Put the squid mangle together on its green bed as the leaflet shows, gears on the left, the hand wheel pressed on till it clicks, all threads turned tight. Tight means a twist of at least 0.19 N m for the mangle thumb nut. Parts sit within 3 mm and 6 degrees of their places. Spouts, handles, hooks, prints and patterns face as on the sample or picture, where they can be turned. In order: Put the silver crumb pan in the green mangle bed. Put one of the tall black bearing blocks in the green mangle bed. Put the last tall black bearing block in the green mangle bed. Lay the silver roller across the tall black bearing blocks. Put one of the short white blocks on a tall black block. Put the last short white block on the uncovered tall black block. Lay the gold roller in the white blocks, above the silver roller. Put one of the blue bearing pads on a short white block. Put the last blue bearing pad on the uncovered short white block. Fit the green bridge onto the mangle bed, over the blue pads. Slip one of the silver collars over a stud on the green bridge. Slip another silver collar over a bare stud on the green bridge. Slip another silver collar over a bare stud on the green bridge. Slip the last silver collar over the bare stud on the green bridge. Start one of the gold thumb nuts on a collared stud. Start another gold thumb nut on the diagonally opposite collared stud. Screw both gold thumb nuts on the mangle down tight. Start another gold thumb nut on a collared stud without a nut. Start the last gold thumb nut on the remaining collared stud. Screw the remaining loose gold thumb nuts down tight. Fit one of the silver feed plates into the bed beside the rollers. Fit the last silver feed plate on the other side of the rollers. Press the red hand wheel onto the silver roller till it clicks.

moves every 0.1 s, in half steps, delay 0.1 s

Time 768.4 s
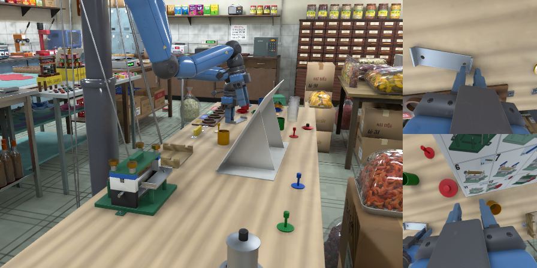C516 R549577619525596488462498407044e468533579 L538613688500600500441500419022e461536673

R577524560492506481500
R562548547494506481500
R544566533496506480500
R528568519496506484500
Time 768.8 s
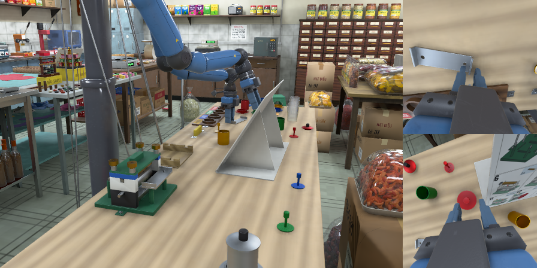C516 R564585631537591481458498409044e480525591 L538613688500600500441500419022e461536673

R517556510497504488500
R506540503499502492500
R502524500500500496500
hold
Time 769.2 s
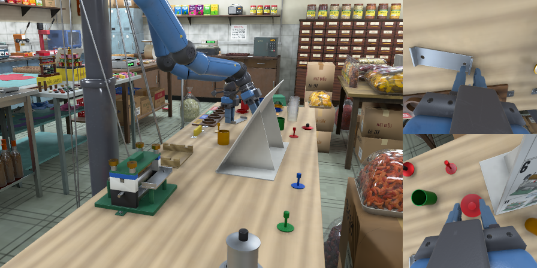C516 R568595633544587477455499411044e484521596 L538613688500600500441500419022e461536673

R500502500
hold
hold
R500516498500500498500 L500500500500500500478
R498532498
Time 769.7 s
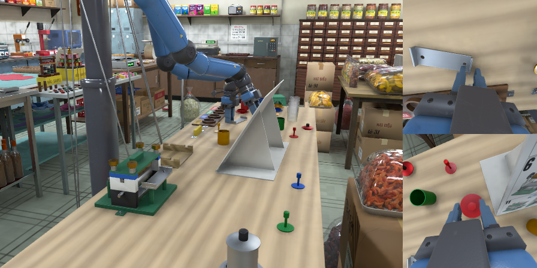C516 R568596633544587478455500411044e484521597 L538613688500600500441500419022e461536673

R498544498
R500552500
R500546500
R500532500
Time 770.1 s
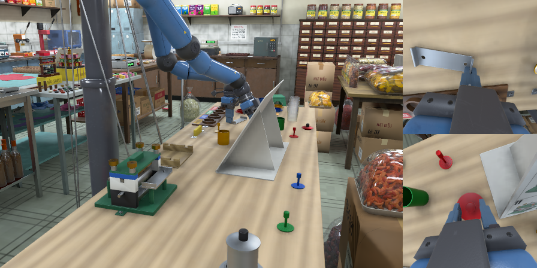C516 R568607633545586477455500411044e488517600 L538613688500600500441500419003e461536673

R500516500
R500504500
hold
hold
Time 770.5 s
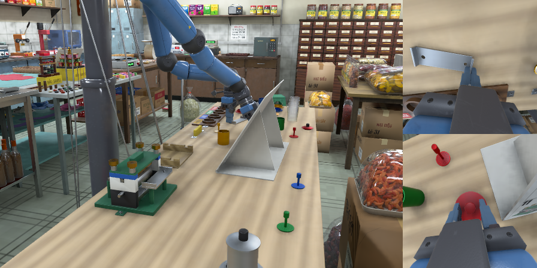C516 R568610633545586477455500411044e493511604 L538613688500600500441500419003e461536673

R500500500500500500460
R500500500500500500460
R500498500502500500460
R498500500500500500462
hold
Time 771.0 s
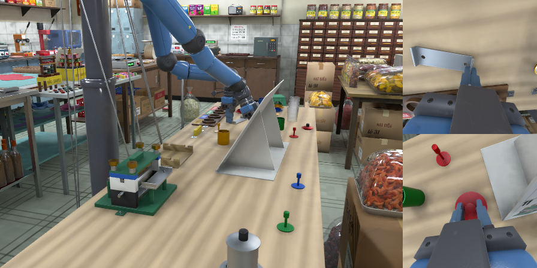C516 R568610633545587478455500411032e492512604 L538613688500600500441500419003e461536673

R500500498500500500500
hold
R500500498
hold
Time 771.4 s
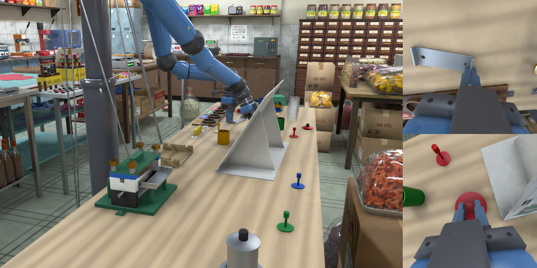C516 R568610633545587478455500411024e492512604 L538613688500600500441500419003e461536673

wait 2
R500482500 L500484500
R500462500 L496468498
R500436500 L483454490
R498416498 L465448480
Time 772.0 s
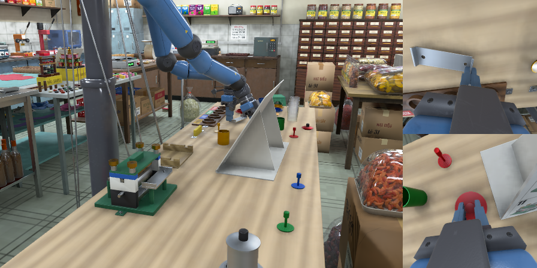C516 R568606633545587478455500411024e488517600 L537610688500600500441500419003e460537673

R498404498 L444450470
R498398500 L429458462
R498394498 L423466457
R495396493 L422470455
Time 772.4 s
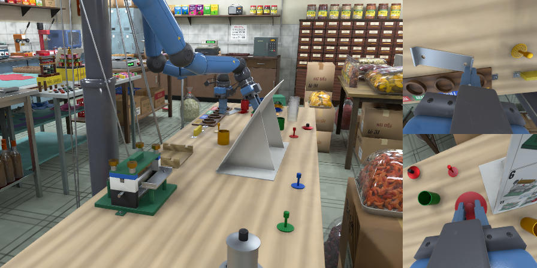C516 R568586633545587478455500410024e481523594 L526600682501600500441500419003e447538670

R490398483 L422472455
R481402472 L425474456
R468418453 L440480467
R457440439 L461488478
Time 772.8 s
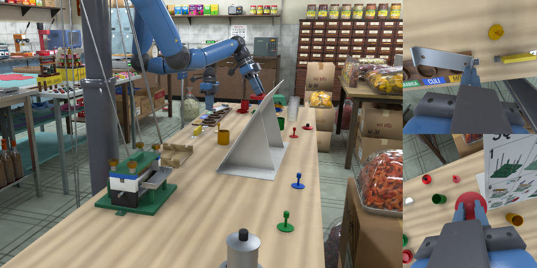C516 R565564629545587478456500410024e478526591 L510593672500600500441500419003e429536670

R447468426 L481494488
R442490418
R442510416
R444524418
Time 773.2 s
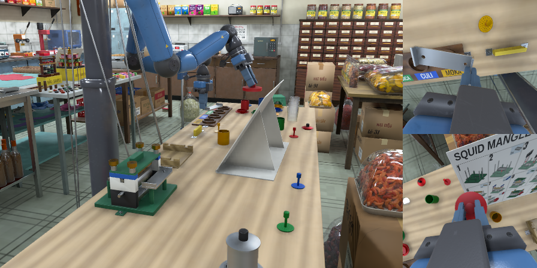C516 R553556614545587478456501410024e468533581 L504592669500600500441500419003e424535671

R444538420
R445544424
R445546426
R447546428
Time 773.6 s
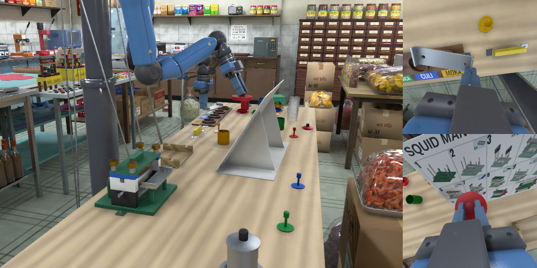C516 R541563596545587478455500411024e452537567 L504592669500600500441500419003e424535671

R459536442
R471524461
R486512480
hold
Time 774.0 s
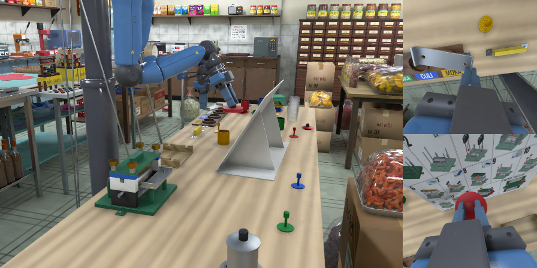C516 R532571584545587478455500411024e438537559 L504592669500600500441500419003e424535671

hold
hold
B500499500
B499495497
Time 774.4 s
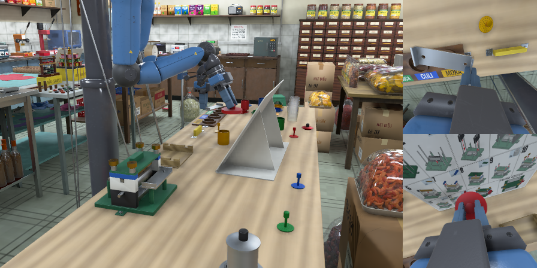C516 R532572583545587478455500411024e437537558 L504592669500600500441500419003e424535671

B497489492
B494480486
B491472480
B489465475
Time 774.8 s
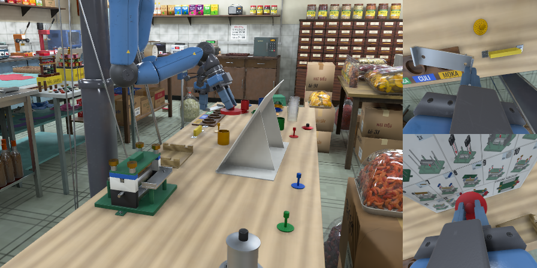C516 R530572577544586476453500412024e434537554 L504592663500600499439499420003e424535666

B488460471
L497498496502500500500 B487456469
B486455468
L500498500 B485455467
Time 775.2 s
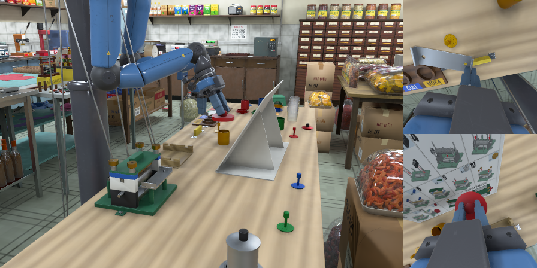C516 R520572550542587473446500416024e423537536 L502592639500600500433500426003e422535649

B486456468
B487459470
B489464473
B491470477
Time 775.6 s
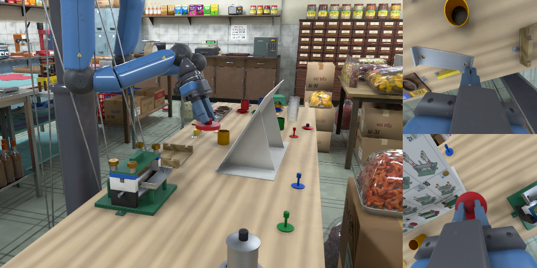C516 R508572525540587470439500421024e408537518 L497592615500600500427500432003e419535630

B493476483
L502502506 B495484489
hold
B500496496
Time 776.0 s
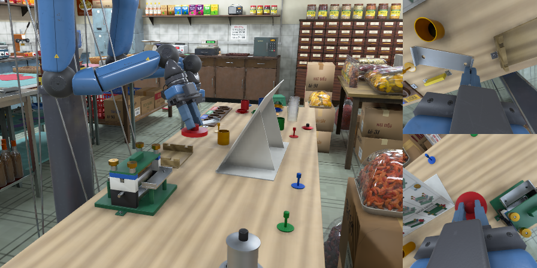C516 R496572507538587467434501425024e399537508 L492592597500600500422500437003e416535620

B500489492
B500477485
B500467478
B499459472
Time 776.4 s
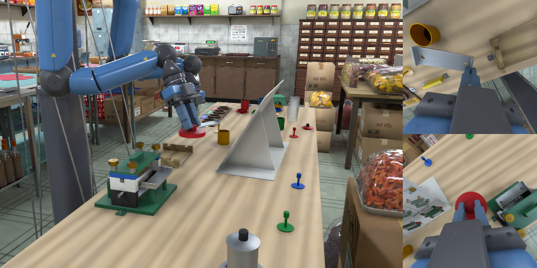C516 R495571502536586465432499427024e396537504 L492592592500600499421499439003e415535615

B498453469
B498449466
B498448464
B498449465
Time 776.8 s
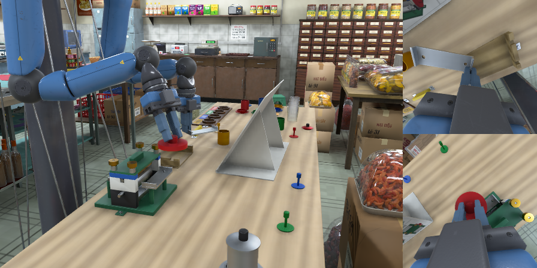C516 R480572473533587463425500434024e383537486 L487592563500600500416500447003e413535595

B498452467
B498456469
B499462472
B499469478
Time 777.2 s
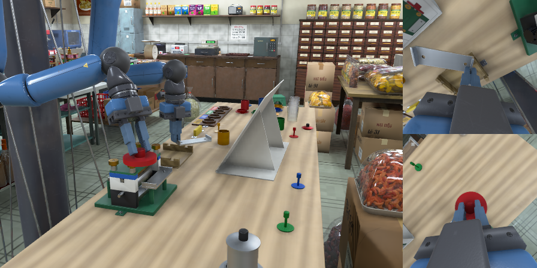C516 R465572448530587460420500441024e368537468 L480592538500600500411500455003e409535573

B500477485
B500488492
hold
hold
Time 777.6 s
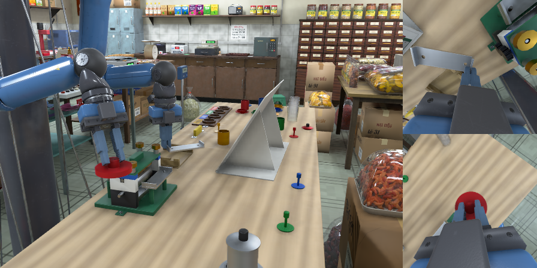C516 R453572432528587458416501446024e359537460 L473592520500600501408501460003e406535563

hold
hold
hold
hold
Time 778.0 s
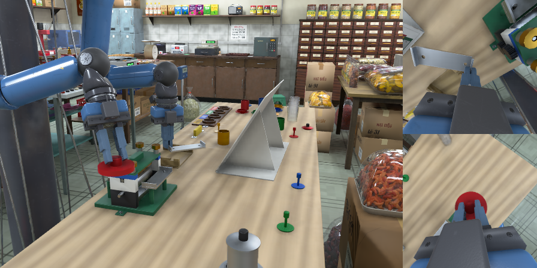C516 R454571434527586458416500446024e360537460 L474592522500600500408500460003e406535564

hold
hold
hold
hold
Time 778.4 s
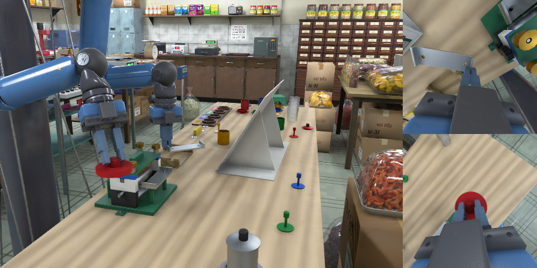C516 R454572433527587458416500446024e360537460 L474592521500600500408500460003e406535563

R488498484 L490484490500492500500
R471498462 L478466474500484500500
R450500437 L466446458500476500500
R437500420 L456434445500468500500
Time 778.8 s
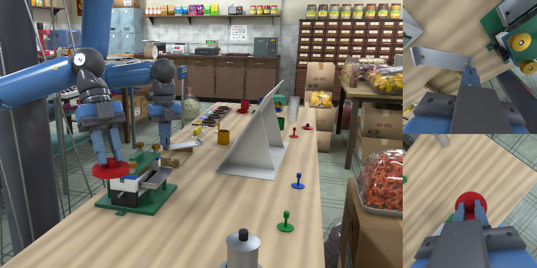C516 R451571429527587458416500446024e357537461 L472588519500600500411500455003e406535565

R432498413 L449442436500464500500
R436498415 L443462431500462500500
R449498433 L438482424498462501500
R465498454 L436494418498462501500
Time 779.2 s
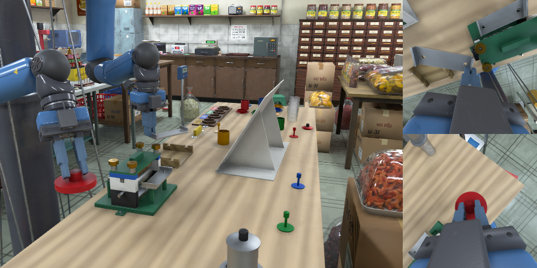C516 R437572411528587459416501446024e350535468 L461577505501600501426501433003e413535567

R484498475 L433500415498462501500
L433500415498464501500
L436500418498464501500
L438500424498466501500
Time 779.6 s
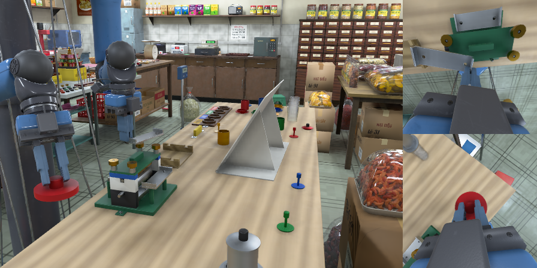C516 R433571405527587458416500446024e350535471 L448576490501600500444501417003e422537561

L447500437498472501500
L460502450501478502500
L473504465501484502500
L484502479500490500500
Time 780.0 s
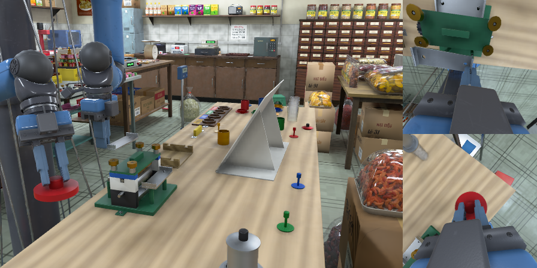C516 R433571405527587458416500446024e350535471 L435577473500600500467501406003e425538550

L493500490
hold
hold
hold
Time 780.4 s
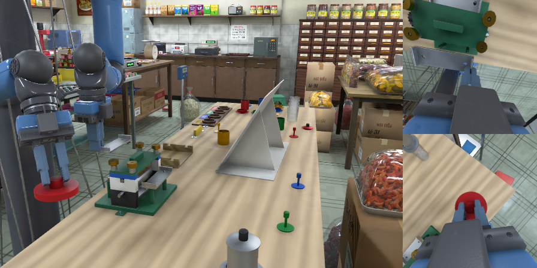C516 R433571405527587458416500446024e350535471 L433577470500600500471500404003e426538547

hold
L501500502
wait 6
L500514500
L500530500
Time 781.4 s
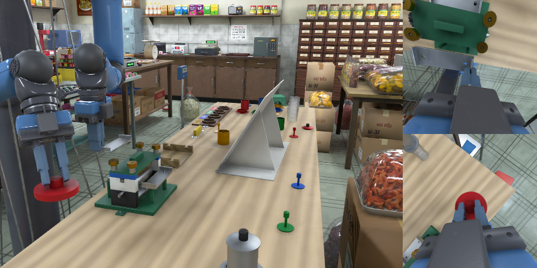C516 R433571405527587458416500446024e350535471 L433577470500600500471500404003e426538548

L500550500501498502500
L500564500
L500564500
L500554500
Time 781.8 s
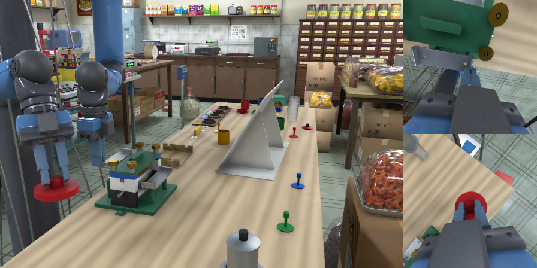C516 R433571405527587458416500446024e350535471 L433589470499600501472501404003e425538549

L500538500
L500522500
L500508500
hold
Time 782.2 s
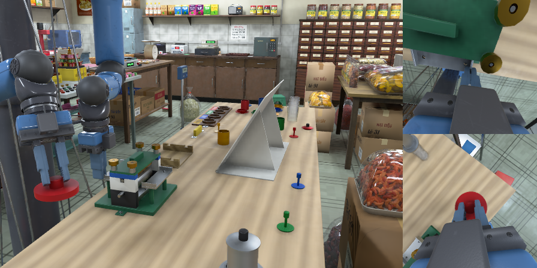C516 R433571405527587458416500446024e350535471 L434597470500600501472501404003e425538549

hold
hold
hold
L497498500
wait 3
L498504501
L498508501
hold
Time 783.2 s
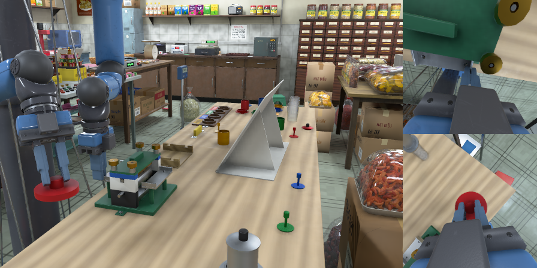C516 R433571405527587458416500446024e350535471 L433598470500600501472501404003e425538549

hold
hold
L498500501501500502511
hold
hold
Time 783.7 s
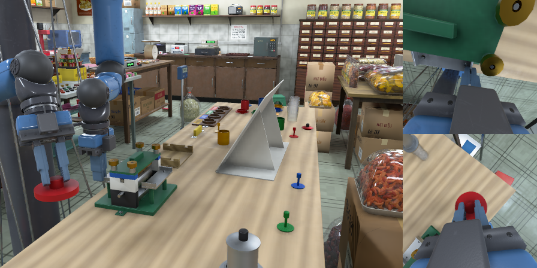C516 R433571405527587458416500446024e350535471 L433598470500600501472501404003e425538549

hold
hold
hold
L500498500
hold
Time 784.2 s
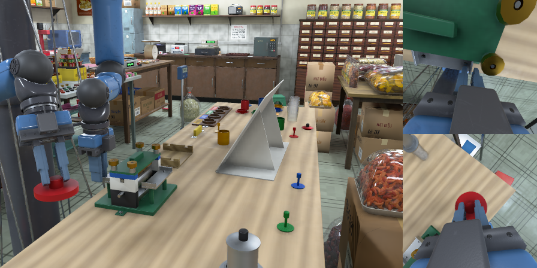C516 R433571405527587458416500446024e350535471 L433598470499600501472501404014e425538549

hold
hold
R502508509511504502500 L500484500
R504516515520508503500 L500464500
R504522519528512504500 L500438500
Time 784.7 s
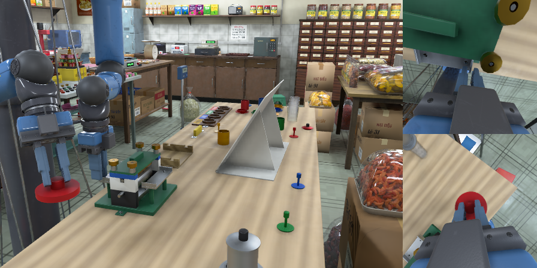C516 R433572406526588461415502447024e351535471 L433597470499600501472501404014e425538549

R505526524532514506500 L504420502
R508524524534514505500 L519424516
R508524524534514505500 L537442532
R506524525534514505500 L557466549
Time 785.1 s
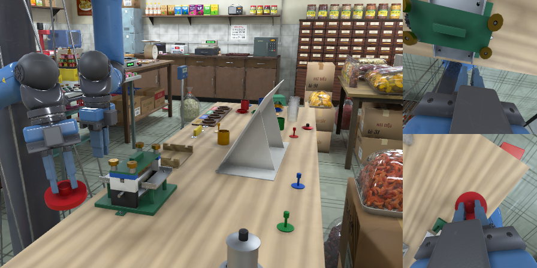C516 R434578410520596479410510457024e358537467 L435581472499600501472501404014e425538549

R506522525535514506500 L570484560
R508522527535514506500 L573494563
R508522527534514505500 L569498558
R508522524534514505500 L554498545
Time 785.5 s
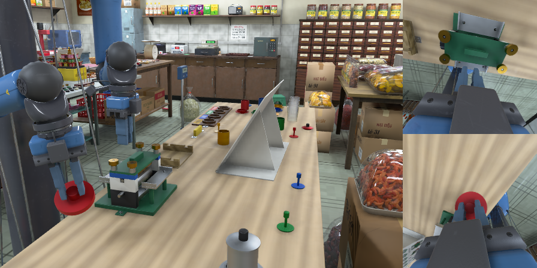C516 R436583416515599503406515470024e365537463 L449576483499600501472500404014e424537556

R508520524534514505500 L535500529
R506522525534514505500 L518500514
R508520524534514505500
R510518523534514505500
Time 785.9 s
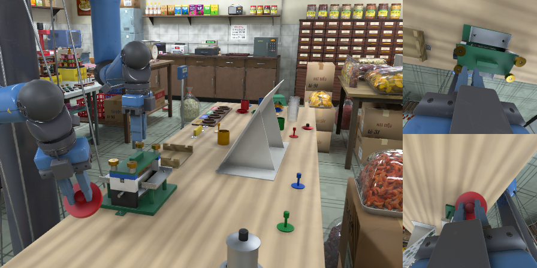C516 R438589422513595529402518487024e370538458 L457576490499600501472501404014e422537558

R508518524534514505500
R508520524534514505500
R508520524534514505500
R510516523534516505500
